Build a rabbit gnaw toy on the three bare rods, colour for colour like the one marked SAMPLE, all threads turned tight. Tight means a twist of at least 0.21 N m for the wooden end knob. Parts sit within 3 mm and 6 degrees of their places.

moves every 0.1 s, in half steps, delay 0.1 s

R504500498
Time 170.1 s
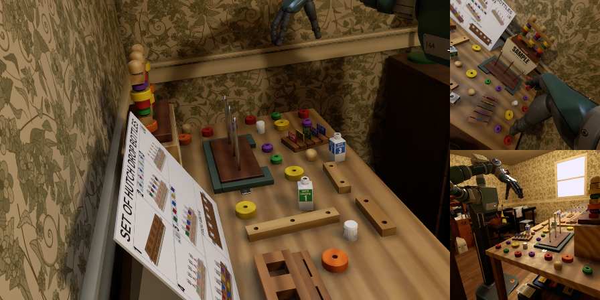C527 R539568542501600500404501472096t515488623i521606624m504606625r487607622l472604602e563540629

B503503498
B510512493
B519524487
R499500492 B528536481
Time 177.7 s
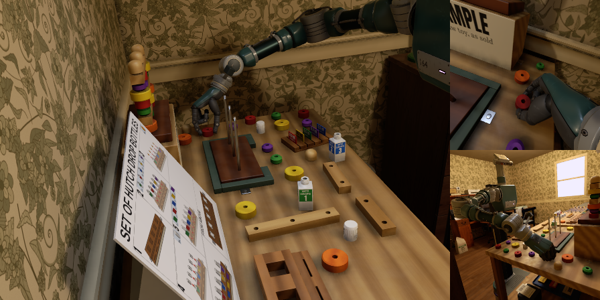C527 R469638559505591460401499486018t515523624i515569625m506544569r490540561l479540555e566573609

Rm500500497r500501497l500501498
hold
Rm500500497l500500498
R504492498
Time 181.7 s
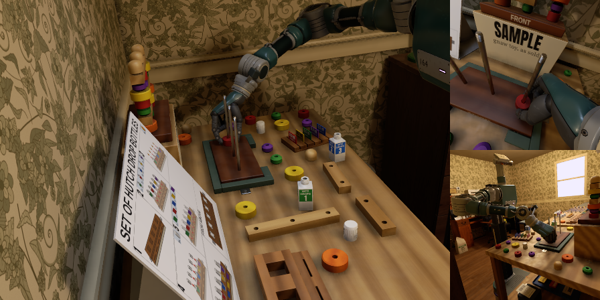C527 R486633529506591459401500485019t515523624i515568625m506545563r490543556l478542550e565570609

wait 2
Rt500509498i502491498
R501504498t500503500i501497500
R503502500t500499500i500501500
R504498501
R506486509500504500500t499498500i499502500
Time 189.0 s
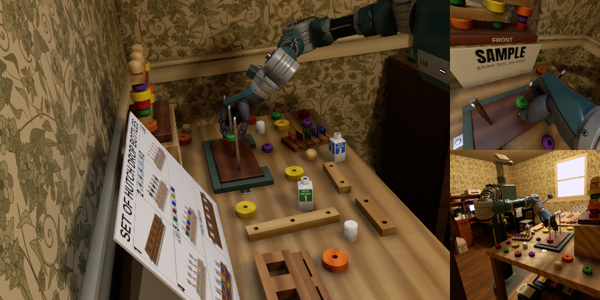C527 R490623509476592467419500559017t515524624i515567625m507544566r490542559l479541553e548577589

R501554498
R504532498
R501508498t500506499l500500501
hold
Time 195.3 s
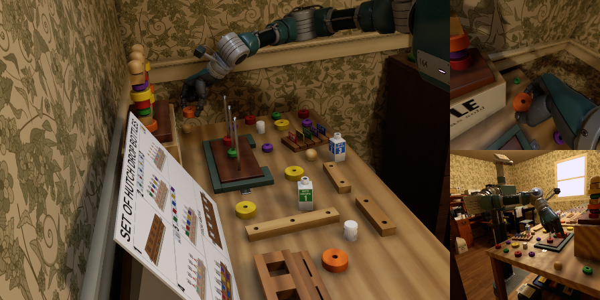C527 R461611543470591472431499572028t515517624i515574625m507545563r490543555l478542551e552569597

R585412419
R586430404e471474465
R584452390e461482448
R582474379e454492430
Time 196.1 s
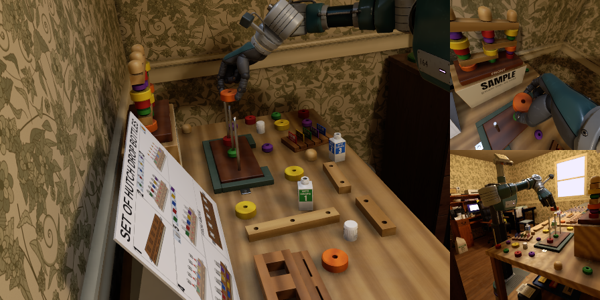C527 R492591504470591472431499572028t515517624i515574625m507545563r490543555l478542551e540561579

R533508464e490474476
Re496492492
hold
R502500497
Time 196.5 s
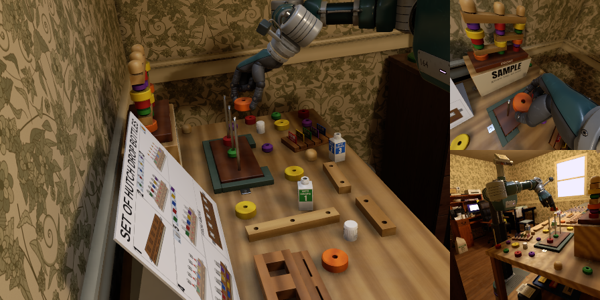C527 R499592495470591472431499572028t515517624i515574625m507545563r490543555l478542551e537556572

hold
R495500489
R481502479
R471504469
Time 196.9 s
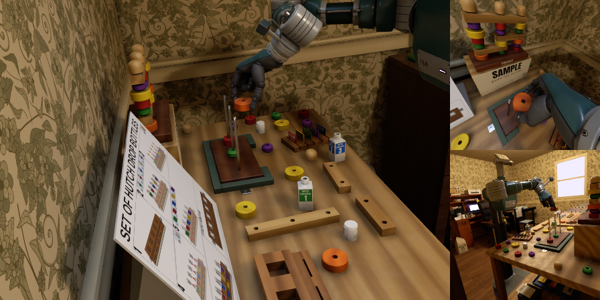C527 R499593495471591472431500572028t515517624i515574625m507545563r490543555l478542551e536556571

R472504470
R481504479
R493506490
R501512496
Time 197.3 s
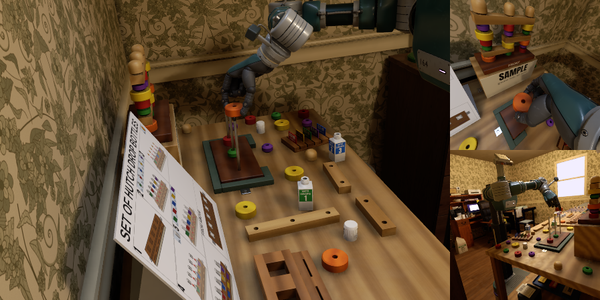C527 R493594490471592472431500572028t515517624i515574625m507545563r490543555l478542551e535557566

R503518500
R503536500e502516501
R501560498e502526504
R502578497e502534504
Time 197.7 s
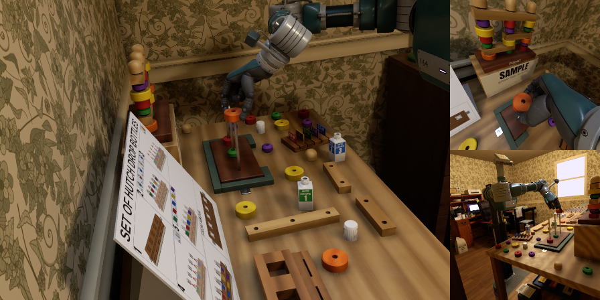C527 R493598489471591472431500572028t515517624i515574625m507545563r490543555l478542551e535559566

R501584498
R501580498
R503582500
R503582500e507540497
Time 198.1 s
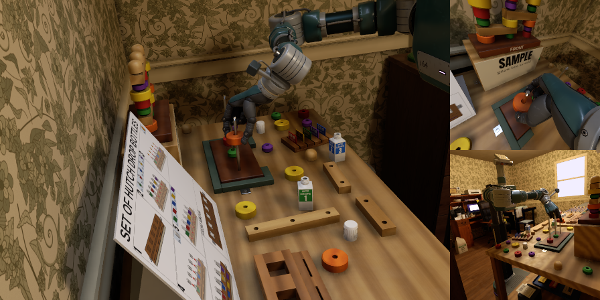C527 R492616489471591472431500572028t515517624i515574625m507545563r490543555l478542551e536569566

R501582498e506536495
R501568498e505528496
R502544497
R501518498
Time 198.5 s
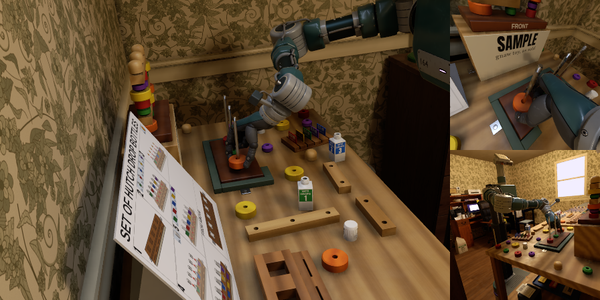C527 R493631489471592472431500572028t515516624i515574625m507545563r490543555l478542551e536575565

hold
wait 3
Rt501509499i501491499
R501502498t500503500i500497500
Rt500499500i500501500
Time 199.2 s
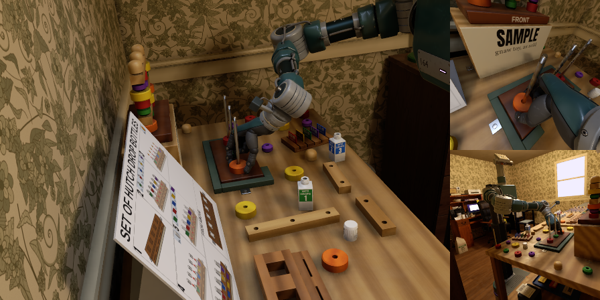C527 R492633489471591472431500572029t515516625i515575626m507545563r490543555l478542551e537576565

R506498499t500499500i500501500
R514488505t500498500i500502500
R526472511t500498500i500502500
R546450521t500495500i500506500m500500502r500499501l500499501
R562438530t500494500i500509500m500499506r500499502l500500503
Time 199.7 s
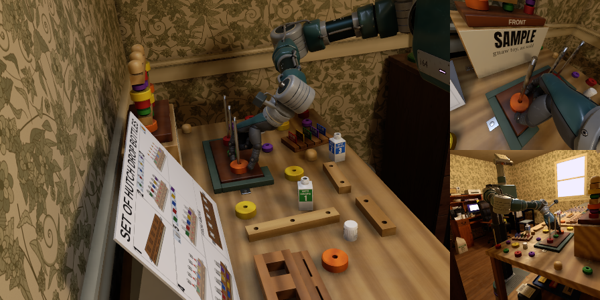C527 R497628492471591472431500572034t515513625i515578626m507545563r490543556l478542551e537574568

R559442552i500507500r500498506l500499504e514470557
R540456578500498500500m500500506r500499504l501498506e528470581
R516472608500494500500m500500506r500499506e549468614
R498484626501490498500r500499505l500500502
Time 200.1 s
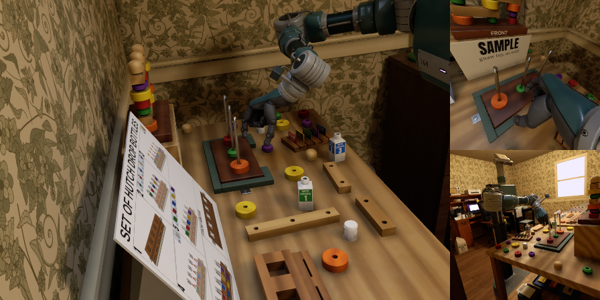C527 R506619503471591471430500571041t515508625i515585626m507544570r490541561l478540557e540570578

R485492634501488498500r500499504l500500502
R475496635500484500500r500500502
R469500633500482500500r500500501e614474612
R464502632502482501500l501499501e614474594
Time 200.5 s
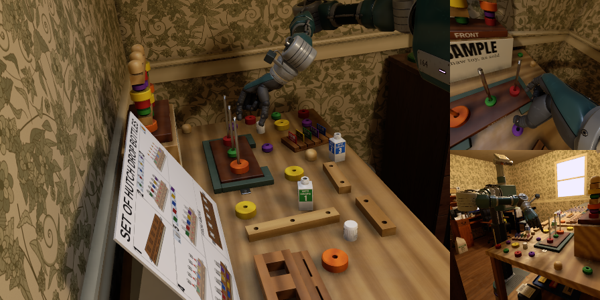C527 R502618531474591469423500564042t515508625i515585626m507544574r490540566l478540559e558565604

R461506630502484501500e605478573
R457514625500484500500
R456522606499488502500
R459532581499492502500
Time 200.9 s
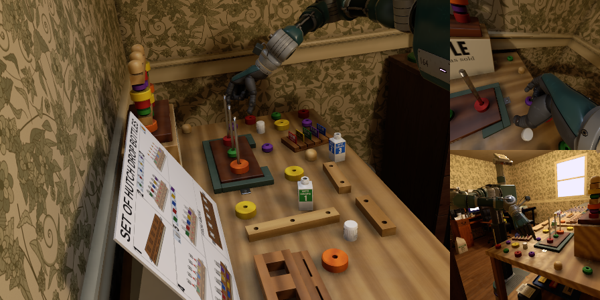C527 R494620557478592466416500555042t515508625i515585626m507544574r490540566l479539560e579561619

R473538545502494501500
R486538520
R496524502
hold
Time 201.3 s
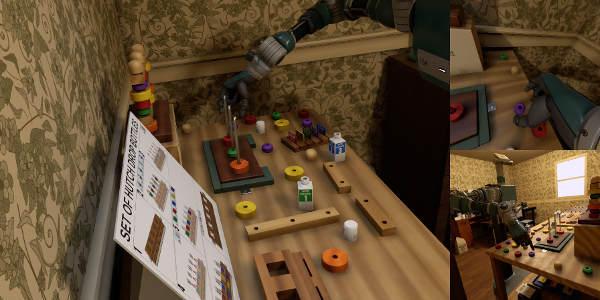C527 R489628566479592466414500551042t515508625i515585626m507544574r490540566l479539560e583561621

R504498498
R504498498
Rt500502500i500498500
R501502498t500504500i500496500
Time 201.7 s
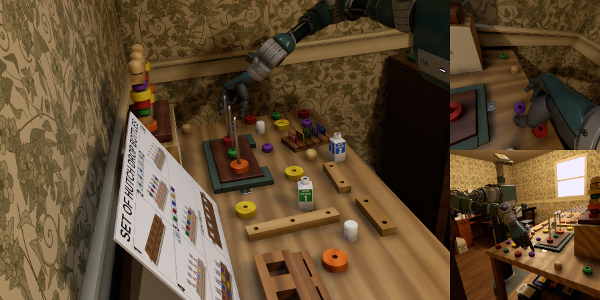C527 R489628566479592466414500552042t515508625i515585626m507544574r490540566l479539560e583562621

R502506497i500496500
R504508498t500504500i500495500
R504510498t500503500i500495500
R504518498t500503500i500495500
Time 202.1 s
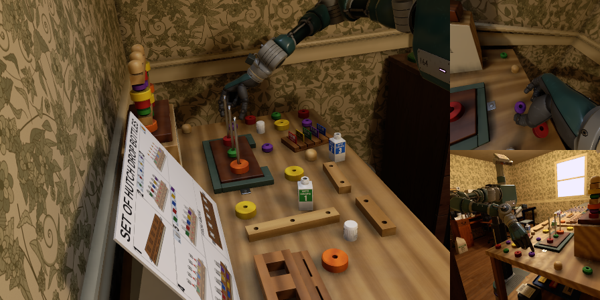C527 R489629566479592466414499552035t515512625i515580626m507544574r490540566l479539560e583562621

R502528497t500503500i500495500
R501534498t500504500i500494500
R501534498t500504500i500494500
R503526500t500504500i500494500
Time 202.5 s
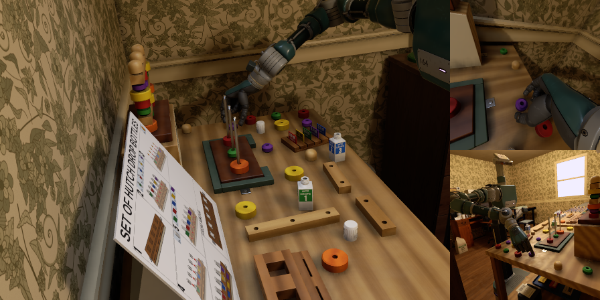C527 R489635566479592466414500552027t515516625i515573626m507544574r490540566l479539560e581564620

R502514497t500505500i500494500
Rt500505500i500494500
R501500498t500505500i500494500
R503500500t500505500i501494500
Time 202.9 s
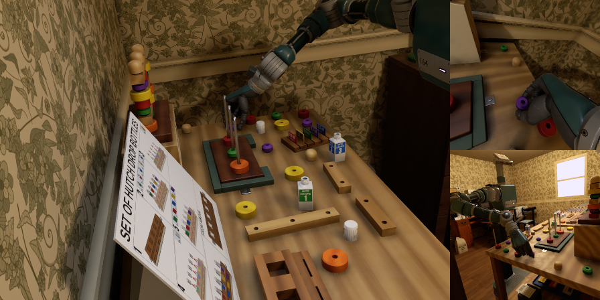C527 R489638565479592466414500552019t515521625i515566626m507544574r490540566l479539560e581565620

Rt500503499i501496499
Rt500508498i501492497m500500499r500500498l500500498
Rt500512497i501488496m500500497r500500497
Rr500500497l501500497
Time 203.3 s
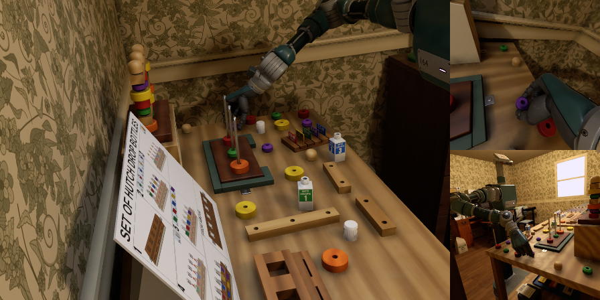C527 R490638566479591466414500552017t515522624i515564625m507544573r490540565l479539559e581565620

Rt501513497i502489497m500500497r500500497
R501492498m500500497r500500497l501501497
R501478498m500500497r500500497
R503458492t500512498m500500497r500500497l500500498
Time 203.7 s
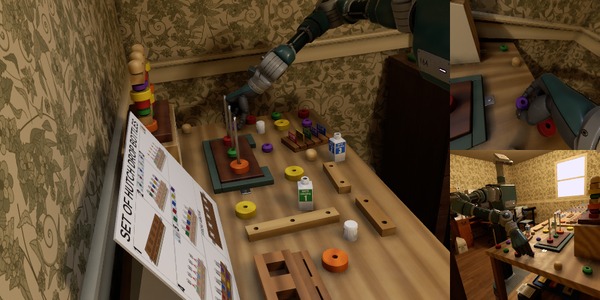C527 R490638566479592466414500552016t515523624i515564625m507544569r490540561l479540555e581565620

R503438485m500500497r500500497l500500498
R505422469e497480500
R506410447t501512498m500500497r500501498l500501498e485480494
R506400426e469482485
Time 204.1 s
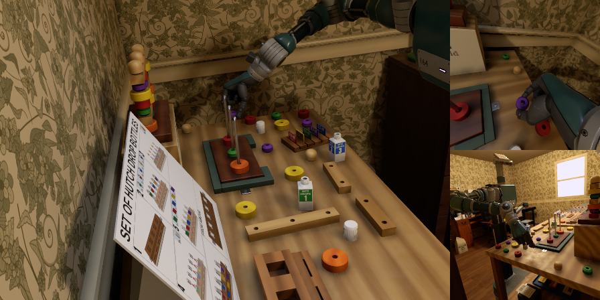C527 R490625562479591466415499552016t515523624i516564625m507544566r491540558l479540553e582562620

R507392411e458482480
R508392407m500501498r499501499l500501499e446480469
R506396409e441476465
R506414423498500499500e450476464
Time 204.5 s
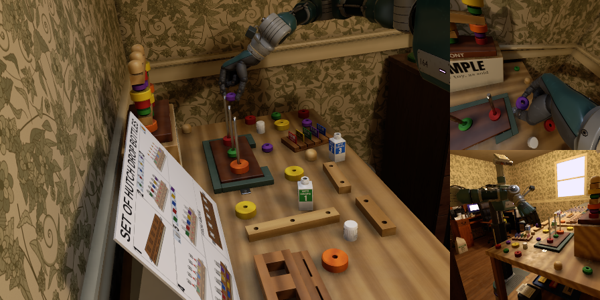C527 R490604545479592466414499552017t515523624i516564625m507545563r490541557l478541552e573558616

R504438444t502512498r500502499e464480474
R503464468
R502484487
hold
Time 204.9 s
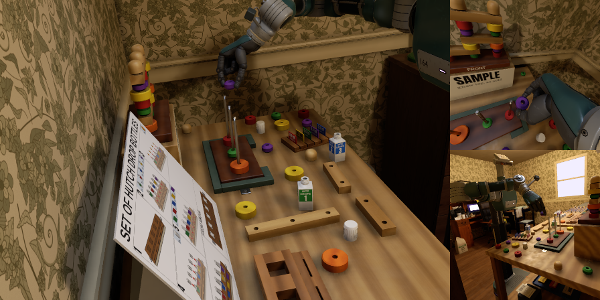C527 R490592535479591465415500552017t516523625i516564625m507545562r490543556l478541551e565554610

hold
R502498497
R497500490
R486502478
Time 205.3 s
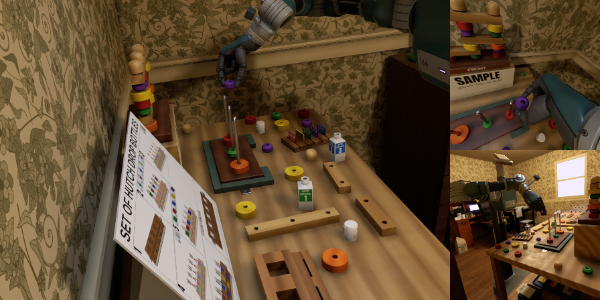C527 R490592535479591465415500552017t516523625i516564625m507545562r490543556l478541551e564554610

R482506470
R482506470
R488506479
R494508491
